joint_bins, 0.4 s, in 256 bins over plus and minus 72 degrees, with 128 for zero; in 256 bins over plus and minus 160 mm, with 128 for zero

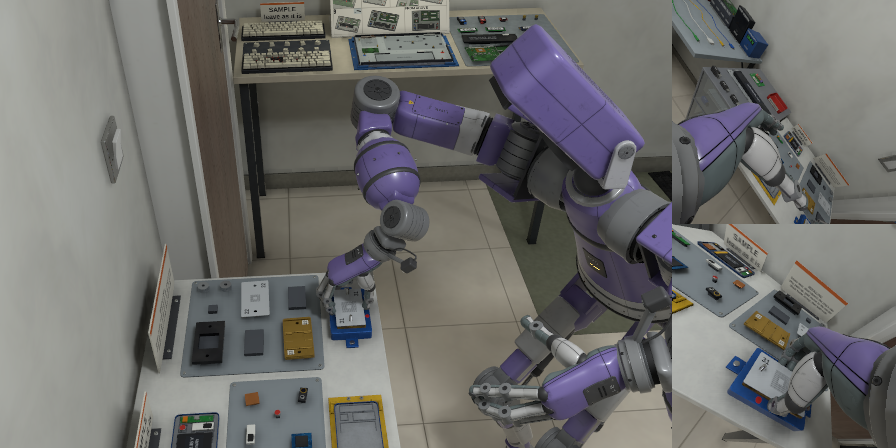R joints 143 53 -118 129 -126 83 -71, 496 -207 32, 1 0 -100, 88 -47 1, 51, tips 14 10 124, 24 76 125, 6 76 125, -10 43 56. L joints 91 50 -3 104 84 -88 88, 547 233 342, 18 -93 -31, -91 -28 31, 96, tips 15 12 123, 21 -106 124, 4 -106 125, -13 -107 122. Torso joints 313. Base. Camera 1032 613 1029, -41 -66 -63, -85 53 -1

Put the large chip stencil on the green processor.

129 128 128 128 129 128 127 147 127 112 130 129 137 129 128 137 130 128 128 128 128 128 128 128 128 128 128 255 128 128 128 128 128 128 128 128 128 128 128 128 128 128 128 128
